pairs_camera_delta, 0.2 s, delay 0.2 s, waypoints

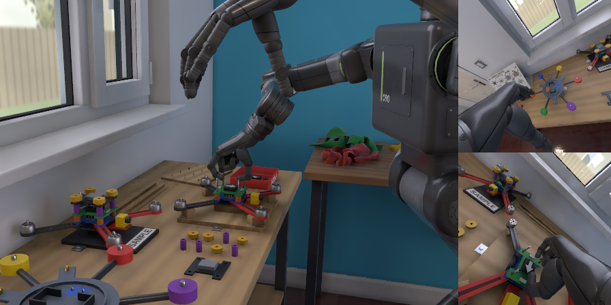R 3 74 1212, -2 97 23, -97 -8 25, 20, tips 16 22 107, 17 69 108, 6 44 63, -10 43 55, -22 42 51. L 12 -81 592, -1 97 23, 100 0 8, 96, tips 15 12 123, 21 -106 124, 4 -106 125, -13 -107 122, -28 -104 102. Camera 1194, 2 -97 -23

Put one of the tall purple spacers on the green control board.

R: position x=+2 y=-31 z=-8 rotation rx=+0.4 ry=+0.1 rz=-1.2 grip=+6 thumb thumb_x=-1 thumb_y=-3 thumb_z=+0 index index_x=-1 index_y=+6 index_z=-1 middle middle_x=+0 middle_y=-1 middle_z=+6 ring ring_x=+0 ring_y=-2 ring_z=+4 little little_x=+0 little_y=-2 little_z=+3 | L: position x=+0 y=+0 z=+0 rotation rx=-0.1 ry=+0.0 rz=+0.1
